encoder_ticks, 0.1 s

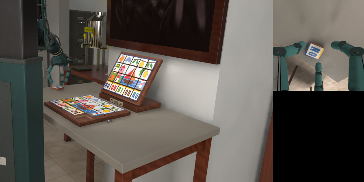R joints -20 -4 95 -29 -62 -132, 403 66 852, 0 -1 -100, -93 36 0, 74, tips 0 -45 152, 39 22 152, -39 23 153. Torso joints 822. Base. Camera -957 -653 1195, 95 19 -24, 21 -97 6
1822,2003,3127,1718,1343,546,74,0,-45,152,39,22,152,-39,23,153,822,0,0,2048

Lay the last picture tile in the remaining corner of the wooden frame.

1804,2026,3082,1728,1377,537,74,0,-46,152,39,22,152,-40,23,153,822,0,0,2048
